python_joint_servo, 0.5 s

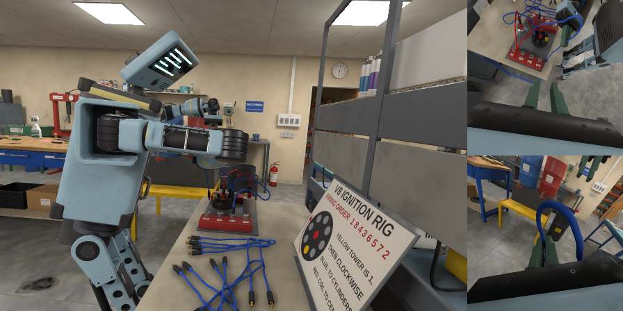R joints 101 16 -107 120 -5 -24 56, 329 174 232, 15 95 -27, 84 2 54, 5. L joints 139 70 -112 92 -44 92 104, 419 360 358, -9 -57 -82, -99 17 -1, 21. Torso joints 493. Base. Camera 169 -977 455, 27 95 -16, 96 -27 5
right.servo_j([1.758, 0.282, -1.875, 2.101, -0.093, -0.424, 0.977])
right.gripper.move(0.005)
left.servo_j([2.420, 1.222, -1.960, 1.598, -0.763, 1.612, 1.822])
left.gripper.move(0.021)
torso.move(0.493)
base.move(0.000, 0.000, 0.000)

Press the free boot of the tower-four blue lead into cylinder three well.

right.servo_j([1.742, 0.310, -1.774, 2.094, -0.055, -0.297, 1.028])
right.gripper.move(0.000)
